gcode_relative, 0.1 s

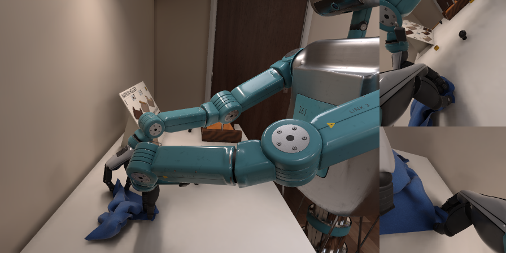R 671 -95 15, -1 0 -100, 98 21 0, 19, tips 15 27 125, 21 64 126, 4 59 125. L 575 25 15, 1 0 -100, -10 99 0, 17, tips 15 -29 124, 21 -60 125, 5 -61 125. Base. Camera 557 590 436, -14 -94 -30, -99 13 4

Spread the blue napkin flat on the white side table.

T1 G91 G1 X0.0 Y0.0 Z0.0 A0.0 B0.0 C0.0 S10.0
T1 M100 (thumb) 0.0 1.2 0.0
T1 M100 (index) 0.0 -1.2 0.1
T1 M100 (middle) 0.0 -1.5 0.0
T2 G91 G1 X0.0 Y0.0 Z0.0 A0.0 B0.0 C0.0 S9.7
T2 M100 (index) 0.0 1.1 0.0
T2 M100 (middle) 0.0 1.1 0.0
